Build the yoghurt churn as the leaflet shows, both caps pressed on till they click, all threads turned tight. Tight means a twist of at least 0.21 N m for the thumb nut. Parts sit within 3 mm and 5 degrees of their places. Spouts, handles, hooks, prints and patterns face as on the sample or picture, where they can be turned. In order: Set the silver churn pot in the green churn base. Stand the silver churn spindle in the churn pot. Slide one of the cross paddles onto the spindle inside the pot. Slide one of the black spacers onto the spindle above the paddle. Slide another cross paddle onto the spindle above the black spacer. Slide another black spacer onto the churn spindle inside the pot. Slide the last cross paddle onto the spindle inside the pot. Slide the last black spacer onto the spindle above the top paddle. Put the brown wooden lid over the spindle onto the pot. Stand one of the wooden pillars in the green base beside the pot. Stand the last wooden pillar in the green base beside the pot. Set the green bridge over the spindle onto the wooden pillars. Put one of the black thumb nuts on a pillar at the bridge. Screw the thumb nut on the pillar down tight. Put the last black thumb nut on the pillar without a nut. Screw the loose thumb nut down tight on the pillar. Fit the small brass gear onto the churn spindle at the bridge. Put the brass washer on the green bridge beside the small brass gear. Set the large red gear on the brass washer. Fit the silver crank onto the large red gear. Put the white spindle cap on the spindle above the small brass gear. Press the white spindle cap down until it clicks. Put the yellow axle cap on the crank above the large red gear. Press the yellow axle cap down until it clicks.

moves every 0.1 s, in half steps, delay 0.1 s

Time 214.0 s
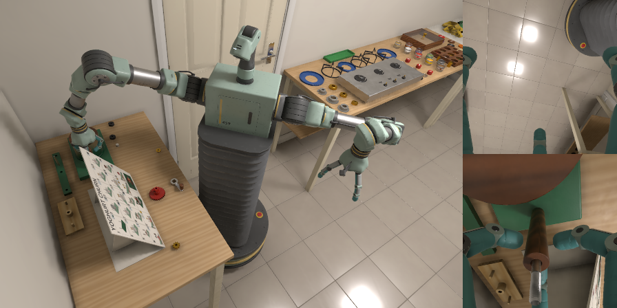C548 R363750466500600500598500480036t500472632i522512633m478512633e404635458 L620709415500600500403500522142t500582647i571459647m429459647e667682457

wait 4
R501486502
R501464502
R501432502
R501398502
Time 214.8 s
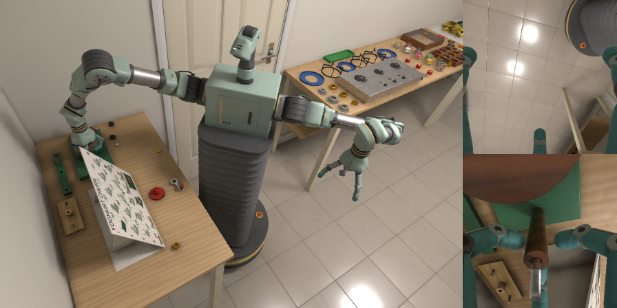C548 R363748466500600500598500480036t500474632i523513633m478513633e405634458 L620709415500600500403500522142t500582647i571459647m429459647e667682457

R501382509
R501384518
R499406531
R497438539
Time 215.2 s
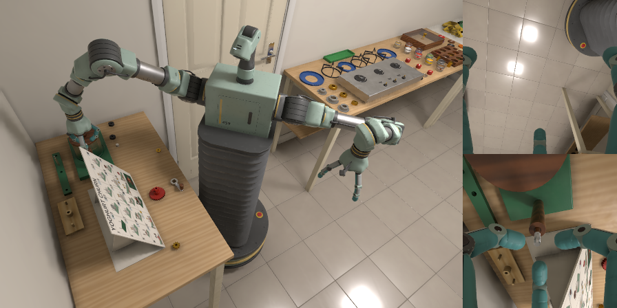C548 R363732467500600500598500480036t500474632i523513633m477513633e412624458 L620709415500600500403500522142t500582647i571459647m429459647e667682457

R496464537
hold
hold
R500498504
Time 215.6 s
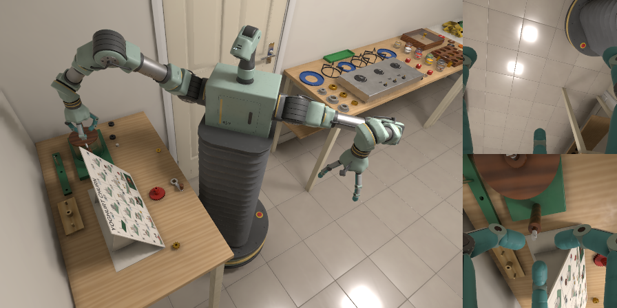C548 R363723472500600500598500480036t500474632i523513633m477513633e415619462 L620709415500600500403500522142t500582647i571459647m429459647e667682457

hold
hold
Rt500498503i502501502m498502502
Rt500486511i512507510m488507510
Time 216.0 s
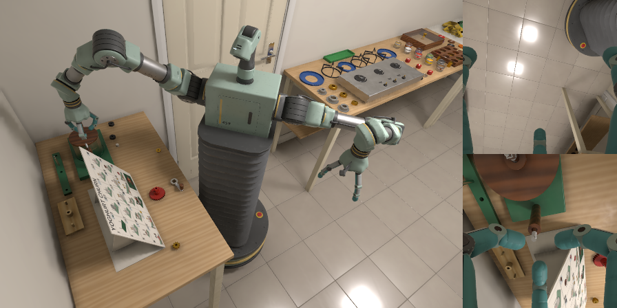C548 R363723472500600500598500480036t500474632i523513633m477513633e415619462 L620709415500600500403500522142t500582647i571459647m429459647e667682457

Rt500469516i530517516m470518516
Rt500457512i540523512m460523512
Rt500462505i536521505m463521505
Rt500473498i523514498m477514498
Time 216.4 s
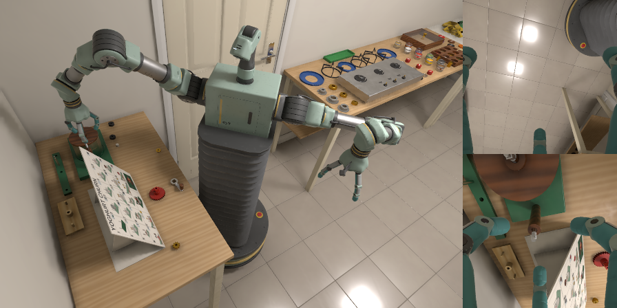C548 R363723472500600500598500480093t500446648i548527648m452527648e415619462 L620709415500600500403500522142t500582647i571459647m429459647e667682457

Rt500485498
Rt500493498
hold
R496498500500498500500t500508500i495497500m505497500
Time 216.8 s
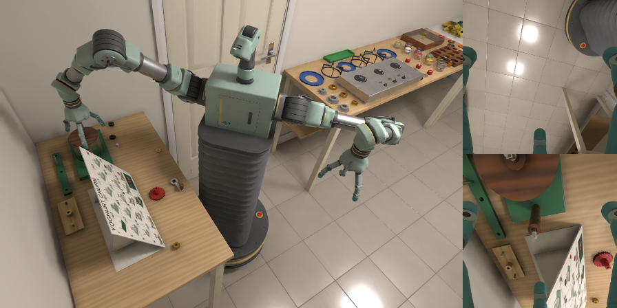C548 R363723472500600500598500480142t500418647i570541647m430541647e415619462 L620709415500600500403500522142t500582647i571459647m429459647e667682457

R476496495500490500500t500515500i489494500m510494500
R454496487500480500500t500513500i490494500m510494500
R420494477500466500500t500509500i490494500m509494500
R398496471500458500500t500505500i490494500m509494500
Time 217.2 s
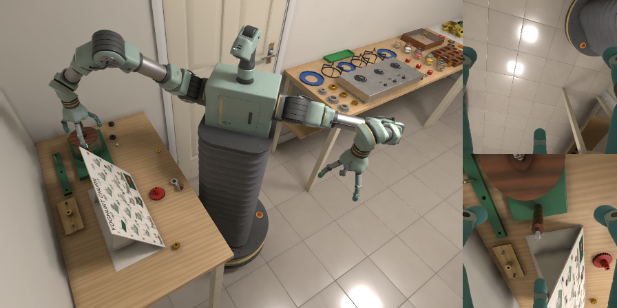C548 R360723471500600500599500485125t500431647i561536647m438536647e413620462 L620709415500600500403500522142t500582647i571459647m429459647e667682457

R390504469500452500500i490494500m510494500
R393516469500452500500t500504500i490494500m510494500
R402534473498452501500t500506500i490494500m510495500
R409552474498454501500t500508500i490494500m510494500
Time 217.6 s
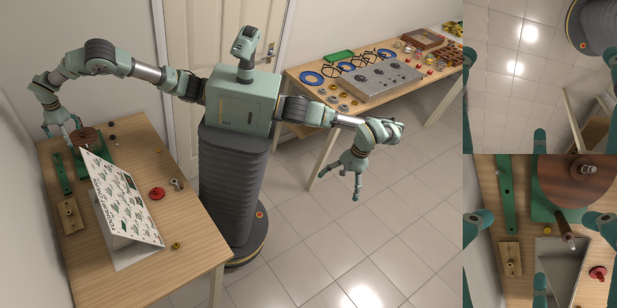C548 R343724466501600501600499510104t500436647i550529647m449529647e404630465 L620709415500600500403500522142t500582647i571459647m429459647e667682457

R418568478498452501500t500508500i490494500m510494500
R432578481499454503500t500508500i491495500m510494500
R452582488499456503500t500508500i496497500m504498500
R473580493499462503500t500509500i497498500m504498500e473584493
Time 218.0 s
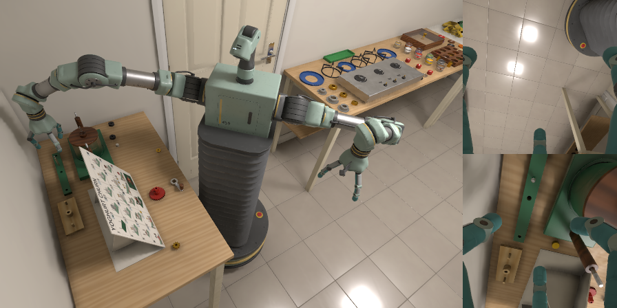C548 R329734462501600501593499536081t500446647i539523647m460523647e393647468 L620709415500600500403500522142t500582647i571459647m429459647e667683457

R489570497498472501500t500509500i498499500e487568485
R497556499498482501500t500502499i494497499m506497499e494554481
R501534502t500501500i499500500m501499500e498532488
Rt500503499i497498499m503498499
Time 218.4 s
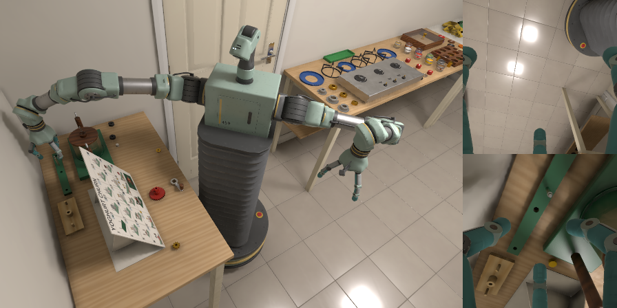C548 R325747461500600501585499552069t500455647i535520647m464521647e389659467 L620709415500600500403500522142t500582647i571459647m429459647e667683457

Rt500512498i490494497m511494497
Rt500504500i501501500m499501500
hold
hold
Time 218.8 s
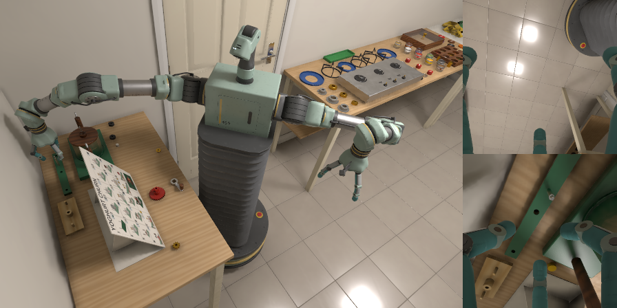C548 R325749461500600500585500553054t500462646i529517645m471517645e389661466 L620709415500600500403500522142t500582647i571459647m429459647e667682457

hold
hold
R503496501
Ri501500500
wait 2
R501520502500498500500
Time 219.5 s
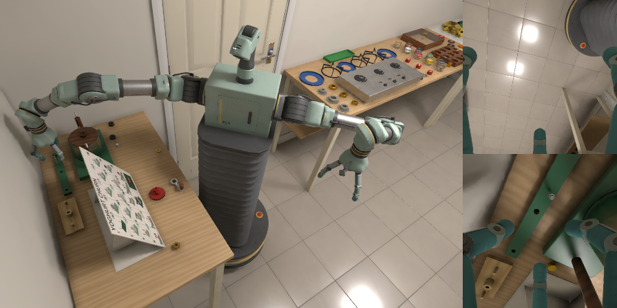C548 R325749461500600500585500553066t500459647i535520646m465521646e389660466 L620709415500600500403500522142t500582647i571459647m429459647e667682457

R501544502e497546486
R501574502e497574479
R501588502e498590476
R501596502e501596481
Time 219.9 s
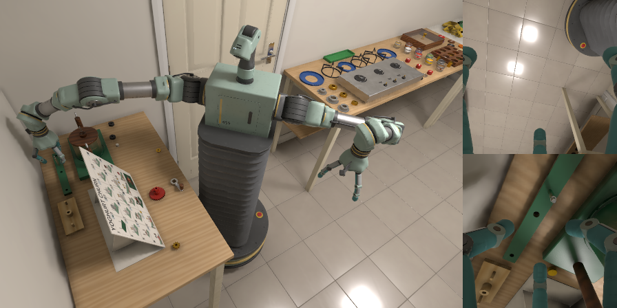C548 R325754461500600500584500554066t500459647i535520646m465521646e389666464 L620709415500600500403500522142t500582647i571459647m429459647e667682457

R501596502e502600487 Le500498500
R502584503e507592492
R501566502e505580497
R503542501e505558497
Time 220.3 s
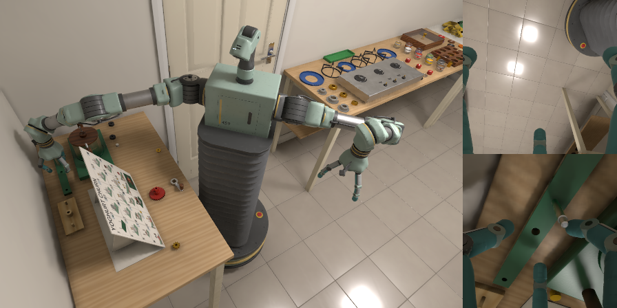C548 R325770461500600501584499554066t500459647i535520646m465521646e389681462 L620709415500600500403500522142t500582647i571459647m429459647e667682457

R503526501
hold
hold
hold
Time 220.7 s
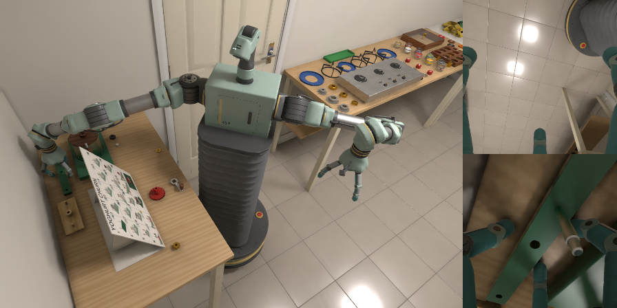C548 R325777461500600500584500554066t500459647i535520646m465521646e389689462 L620709415500600500403500522142t500582647i571459647m429459647e667682457

hold
hold
hold
R501500502
Rm499500501
R501502502i500500501
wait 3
Rt500505500i495498500m504497500e504510495
hold
